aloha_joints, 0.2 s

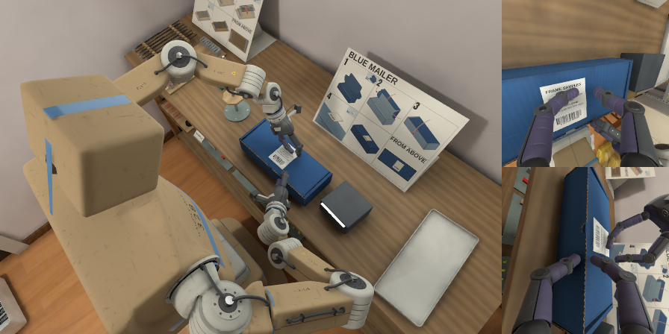R joints 58 31 -118 115 34 -45 76, 394 -28 77, 66 59 -47, 58 1 82, 14, tips 0 -16 146, 0 15 147. L joints 96 4 -123 64 -32 27 -104, 490 9 98, 2 -48 -88, 2 -88 48, 22, tips 0 21 146, 0 -18 148. Torso joints 463. Base. Camera 111 -380 1029, 22 42 -88, 76 -64 -12
[1.684, 0.065, -2.151, 1.111, -0.558, 0.477, -1.810, 0.18, 0.000, 0.021, 0.146, 0.000, -0.018, 0.148, 1.020, 0.545, -2.056, 2.011, 0.601, -0.779, 1.331, 0.11, 0.000, -0.016, 0.146, 0.000, 0.015, 0.147, 0.463, 0.000, 0.000, 0.000]

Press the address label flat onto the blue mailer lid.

[1.677, 0.094, -2.151, 1.145, -0.554, 0.468, -1.816, 0.34, 0.000, 0.021, 0.146, 0.000, -0.038, 0.152, 1.021, 0.544, -2.055, 2.011, 0.601, -0.781, 1.331, 0.12, 0.000, -0.016, 0.146, 0.000, 0.015, 0.147, 0.463, 0.000, 0.000, 0.000]
